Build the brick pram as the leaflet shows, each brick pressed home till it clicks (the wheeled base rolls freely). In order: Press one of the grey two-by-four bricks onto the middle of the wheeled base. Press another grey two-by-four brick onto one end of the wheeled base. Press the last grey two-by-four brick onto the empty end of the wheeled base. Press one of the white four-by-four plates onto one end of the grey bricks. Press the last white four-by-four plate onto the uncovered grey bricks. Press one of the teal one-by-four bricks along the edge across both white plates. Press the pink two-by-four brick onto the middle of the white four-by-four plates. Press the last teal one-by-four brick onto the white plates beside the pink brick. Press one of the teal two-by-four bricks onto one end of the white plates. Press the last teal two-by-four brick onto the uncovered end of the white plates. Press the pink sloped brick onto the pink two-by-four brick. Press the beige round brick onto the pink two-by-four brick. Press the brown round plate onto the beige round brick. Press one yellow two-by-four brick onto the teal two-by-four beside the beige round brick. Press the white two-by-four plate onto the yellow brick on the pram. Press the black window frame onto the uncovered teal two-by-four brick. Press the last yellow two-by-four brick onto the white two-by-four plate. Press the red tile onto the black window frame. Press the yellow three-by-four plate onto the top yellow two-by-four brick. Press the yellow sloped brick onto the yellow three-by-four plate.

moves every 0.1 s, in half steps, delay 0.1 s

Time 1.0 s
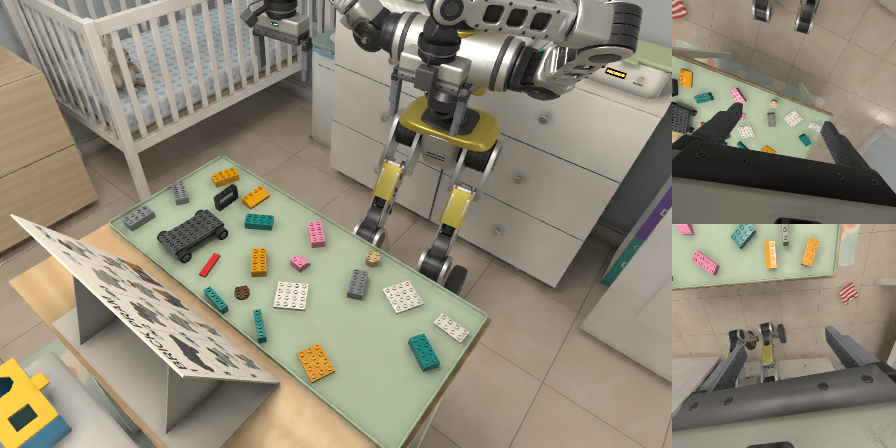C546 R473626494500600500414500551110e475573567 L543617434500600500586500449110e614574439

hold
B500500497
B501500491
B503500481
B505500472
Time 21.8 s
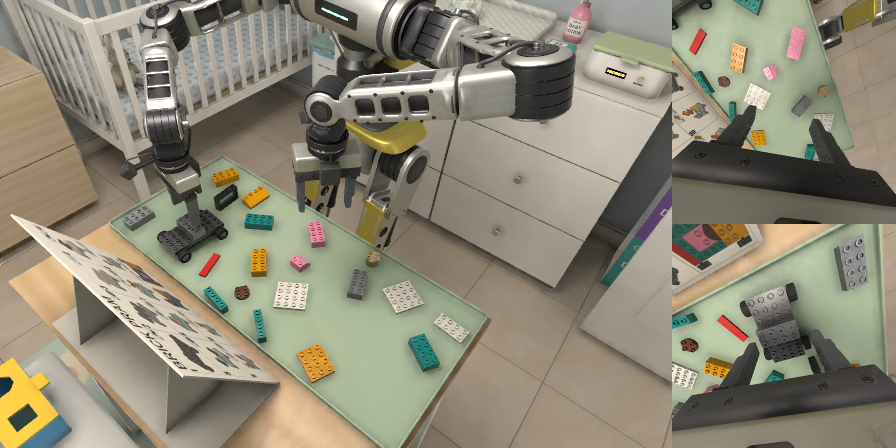C546 R423675431500600500438500578074e409605501 L499646405500600500598500521075e565571385

R463494557500536500500 L524540488498466500500e522536498
R463498557500536500500 L524542488500464500500e522532500
R463498559500536500500 L522542490500464500500e522534500
R461498559502536498500 L522540488500466500500e520532502
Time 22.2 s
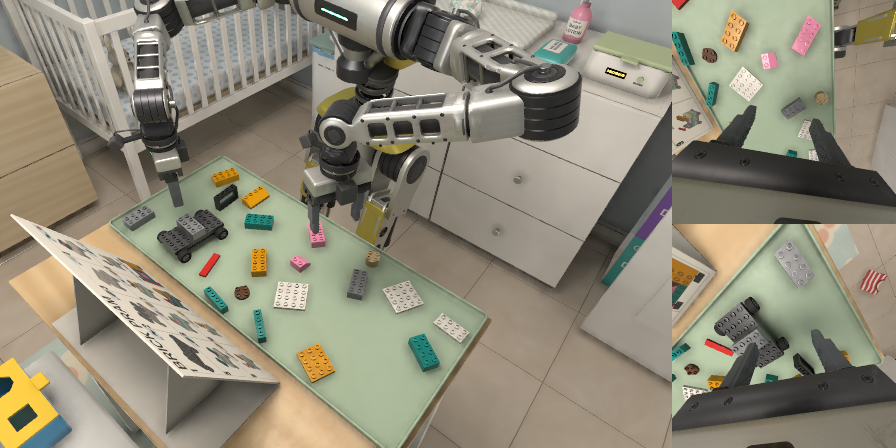C546 R414673443500600499462500593074e403603514 L504655402500600500588500547075e570578385

R461498559502536498500 L522540488500466500500e522522502
R463498559500536500500 L522540488500466500500e516522504
R461498557500536500500e493490556 L524540490500466500500
R461496557500536500500 L522540490500466500500e522524504
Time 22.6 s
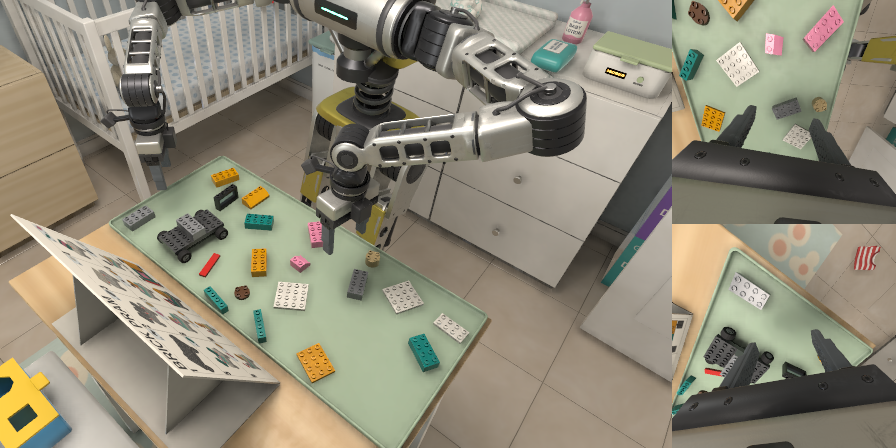C546 R405672456500600500490500599074e400602527 L509665400500600500573500569075e575584386

R461496557500536500500 L522540488500464500500e520530504
R463498559502536500500 L522542488500466500500e516522506
R465496553502532500500 L520542490500466500500
R471498542500526500500 L516544492500466500500
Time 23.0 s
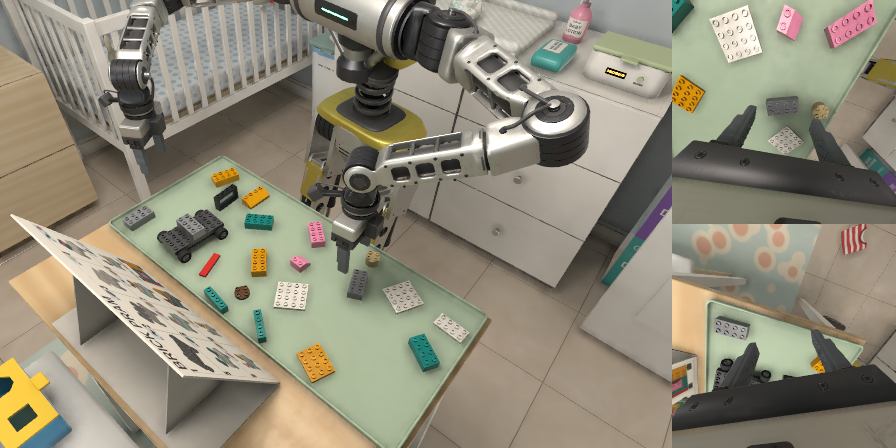C546 R396671469500600500518500598074e400600540 L514674398500600500552500586075e579589387

R482500526500518500500 L512542496498468500500
R494500512 L506536498498472500500
L502528498500480500500
L500520500
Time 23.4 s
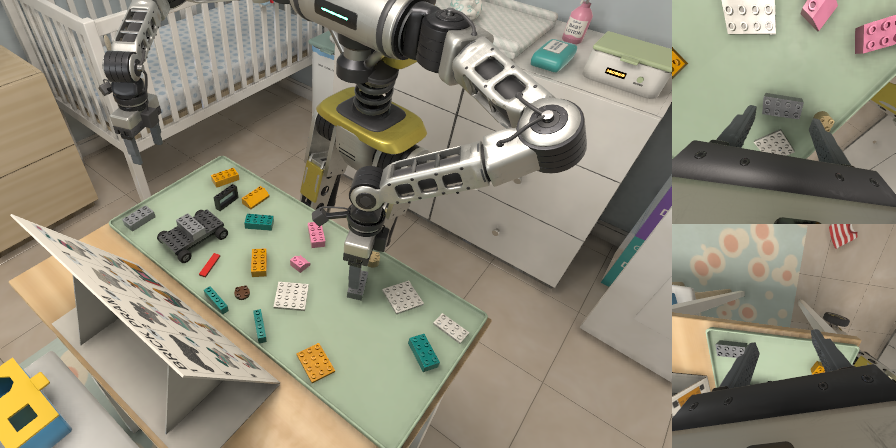C546 R392671476500600500532500595074e400599545 L517683397500600499529501596075e579592387

L500512500500498500500
hold
hold
L500500500
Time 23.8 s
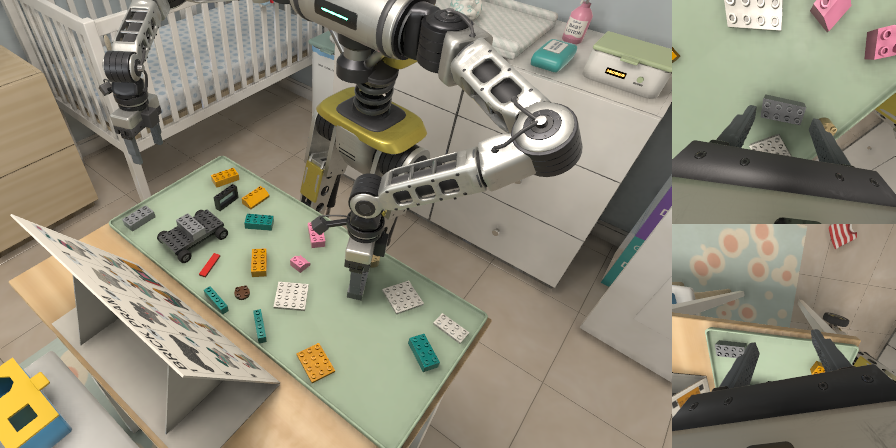C546 R392671476500600500531500595074e400599545 L517686397500600500525500597075e577593387

hold
L500512498
L498530498
L498536498e492520498
L500528498
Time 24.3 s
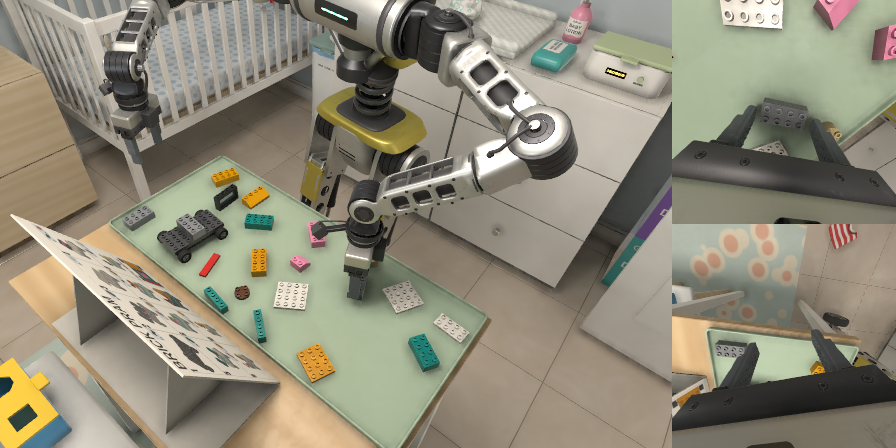C546 R392671476500600500531500595074e400599545 L517690396500600500525500597075e576594386

L500516498
hold
hold
hold
L500500500500498500478
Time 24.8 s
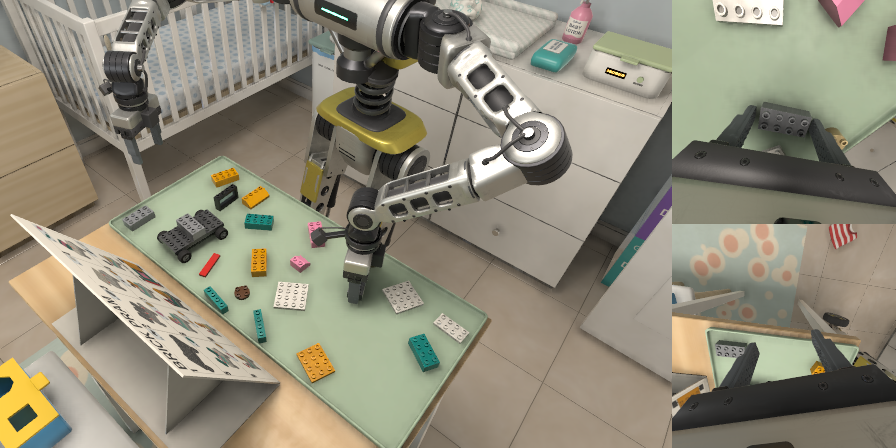C546 R392671476500600500531500595074e400599545 L517693396500600500525500597075e575597386

hold
hold
hold
L498486502500498500500
